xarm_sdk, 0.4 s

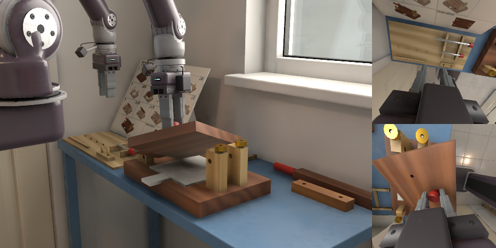R 420 -88 174, -4 -12 -99, -96 -29 8, 30. L 453 327 192, -1 0 -100, -1 -100 0, 36. Base. Camera -122 -876 409, 58 78 -24, 80 -59 -1
right.set_servo_cartesian([420.1, -88.1, 173.8, 175.6, -6.0, -72.9])
right.set_gripper_position(274)
left.set_servo_cartesian([453.2, 327.2, 192.1, -179.9, 0.3, -0.3])
left.set_gripper_position(324)
base.move(0.0, 0.0, 0.0)

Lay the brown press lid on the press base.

right.set_servo_cartesian([441.6, -71.0, 185.1, 174.8, 0.3, -81.0])
right.set_gripper_position(176)
left.set_servo_cartesian([453.3, 328.1, 191.8, -179.9, 0.3, -0.3])
base.move(0.2, 0.1, 0.0)
